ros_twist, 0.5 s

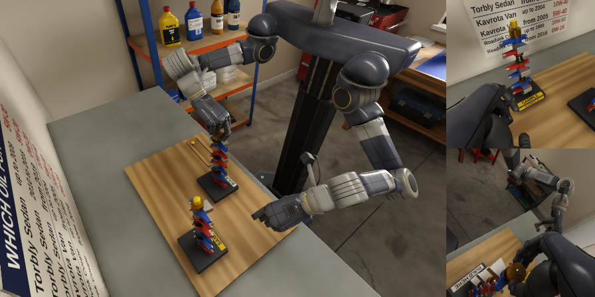R 459 8 297, 0 0 -100, -34 94 0, 24, tips 15 26 124, 24 65 125, 6 65 125, -10 42 56, -22 41 51. L 470 262 187, -8 -46 -88, -98 18 0, 23, tips 16 -20 106, 17 -73 107, 6 -44 74, -10 -41 66, -21 -39 60. Base. Camera 792 462 808, -43 -55 -72, -79 61 1

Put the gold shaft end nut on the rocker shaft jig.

right_twist: {linear: {x: 0.000, y: 0.000, z: -0.009}, angular: {x: -0.02, y: -0.01, z: -1.36}}
right_gripper: {position: 0.009}
right_thumb: {thumb_x: 0.000, thumb_y: 0.000, thumb_z: 0.000}
right_index: {index_x: 0.000, index_y: 0.000, index_z: 0.000}
right_middle: {middle_x: 0.001, middle_y: 0.001, middle_z: 0.002}
right_ring: {ring_x: 0.001, ring_y: 0.003, ring_z: -0.001}
right_little: {little_x: 0.000, little_y: 0.000, little_z: 0.000}
left_twist: {linear: {x: -0.001, y: 0.000, z: 0.000}, angular: {x: 0.00, y: 0.00, z: 0.00}}
left_gripper: {position: 0.023}
left_thumb: {thumb_x: 0.000, thumb_y: 0.000, thumb_z: 0.000}
left_index: {index_x: 0.000, index_y: 0.000, index_z: 0.000}
left_middle: {middle_x: 0.000, middle_y: 0.000, middle_z: 0.000}
left_ring: {ring_x: 0.000, ring_y: 0.000, ring_z: 0.000}
left_little: {little_x: 0.000, little_y: 0.000, little_z: 0.000}
cmd_vel: {linear: {x: 0.000, y: 0.000}, angular: {z: 0.000}}
